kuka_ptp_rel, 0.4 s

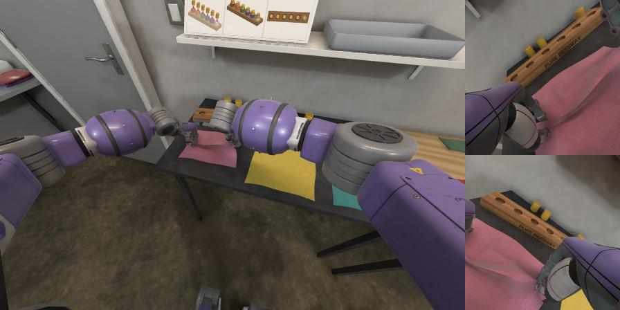R joints 102 -5 -96 66 -139 73 -97, 580 137 73, 1 0 -100, 100 -2 1, 0, tips 16 44 122, 18 56 125, 4 48 125, -12 47 122. L joints 76 57 -68 87 47 -46 38, 580 315 16, 0 0 -100, -100 2 0, 2, tips 16 -40 122, 21 -55 124, 4 -59 124, -13 -55 122. Torso joints 434. Base. Head 15 50. Camera 159 20 513, 62 17 -77, 26 -97 0

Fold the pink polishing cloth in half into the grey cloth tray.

L: PTP_REL {A1 1.54, A2 1.50, A3 1.03, A4 2.23, A5 1.93, A6 -2.56, A7 -0.95}
L: GRIP(0.2)
